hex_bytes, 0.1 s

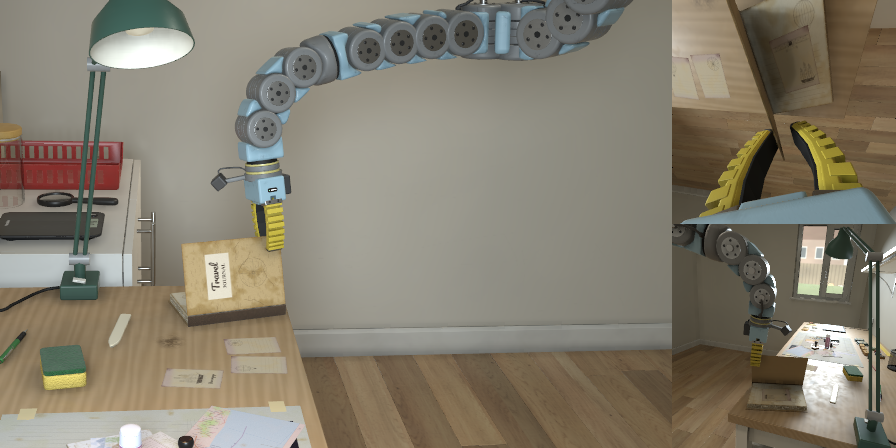R -92 618 1833, 14 98 -11, -42 15 89, 21. Base. Camera 741, 1 30 95, 100 -5 0

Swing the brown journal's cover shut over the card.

8078C585B8AE87F8048BA800800800
